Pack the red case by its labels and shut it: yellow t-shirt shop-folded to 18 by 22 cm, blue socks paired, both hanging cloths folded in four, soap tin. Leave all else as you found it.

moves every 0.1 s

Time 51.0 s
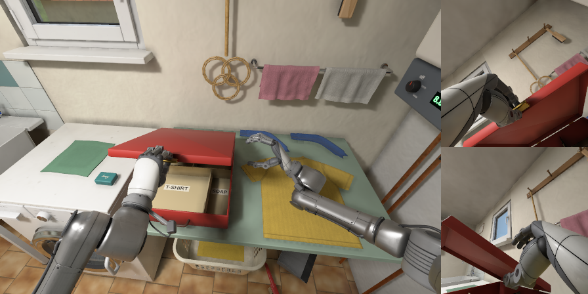C540 R529622386405521522494416554065t512510634i525592635m506592635r489592631e610607288 L462601354510548587495588452003t517458634i524439635m506438635r489438631e400640242 E506540

R515488498505489508500 Lt497484494
R517486496505489508500 Lt497484494
R513486496505491507500 Lt497484494
R494493498503495504500 Lt497484494
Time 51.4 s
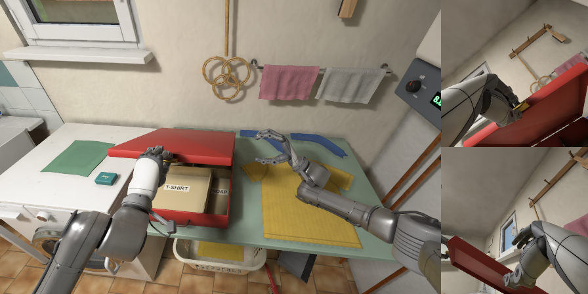C540 R536616385401509509496412547065t512510634i525592635m506592635r489592631e606604294 L462601354510548587495588452003t517458634i524439635m506438635r489438631e400640242 E506540

R474500500 Lt497484494
R464502502 Lt497484494i499507497
R467502502 Lt497484494
R481501501500500500500 Lt497484494
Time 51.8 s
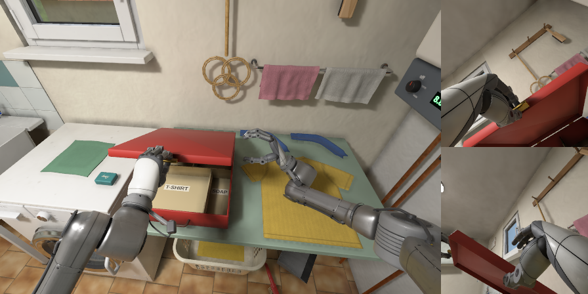C540 R524617386401508507496411546065t512510634i525592635m506592635r489592631e598606297 L462601354510548587495588452003t517458634i524439635m506438635r489438631e400640242 E506540

Lt497484494
L500499499t497484494
R500499498 Lt497484494
Lt496484494
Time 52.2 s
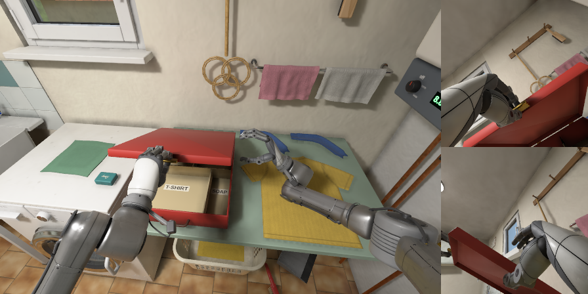C540 R522617386401508507496411546065t512510634i525592635m506592635r489592631e597607297 L462601354510548587495588452003t517458634i524439635m506438635r489438631e400640242 E506540

Lt496484494
R500498498 Lt496484494
R499497498 Lt496484494
R500498498 Lt496484494
R500499498 Lt496484494
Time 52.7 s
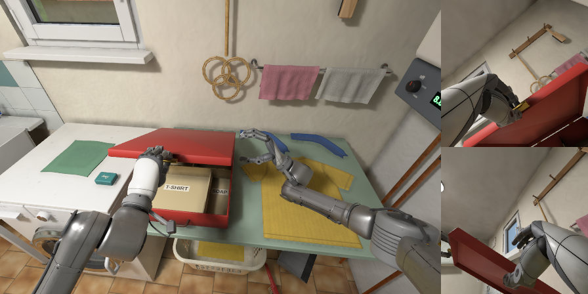C540 R522617386401508507496411546065t512510634i525592635m506592635r489592631e598606297 L462601354510548587495588452003t517458634i524439635m506438635r489438631e400640242 E506540

Lt496484494
Ri500499500 Lt496484494
R495499499t501504500i500496500m500496500r500496500 Lt496484494
R486499500t501505500i500495500m500495500r500495500 Lt496484494
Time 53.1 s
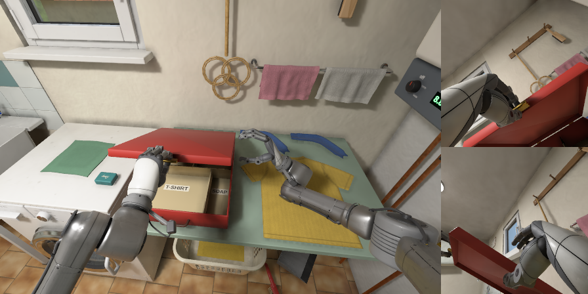C540 R520617386401508507496411546062t512512634i525590635m506590635r489590631e597607297 L462601354510548587495588452003t517458634i524439635m506438635r489438631e400640242 E506540

R480499501i500495500m500495500r500495500 Lt496484494
R479499502t501504500i500495500m500495500r500495500 Lt495484494
R480499502i500498500m500499500 Lt495484494i499507498
R480500501t501515498i500492499m500496499 Lt495484494
